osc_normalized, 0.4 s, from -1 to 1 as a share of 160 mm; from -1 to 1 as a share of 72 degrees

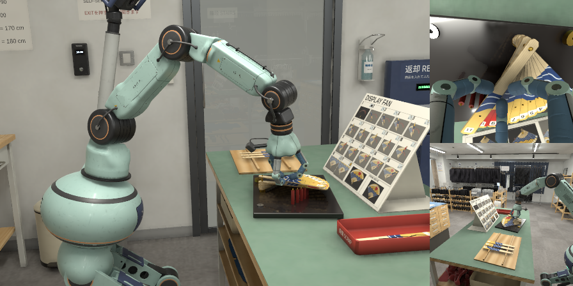R 464 -311 60, 11 13 -98, 62 77 17, 23, tips 0 -21 132, 16 10 132, -16 10 132. Base. Camera 115 -1495 452, 12 97 -22, 99 -13 -3

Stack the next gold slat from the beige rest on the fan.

[-0.001, 0.003, -0.048, 0.000, 0.000, 0.000, 0.88, 0.000, 0.000, 0.000, 0.000, 0.000, 0.000, 0.000, 0.000, 0.000, 0.000, 0.000, 0.000]
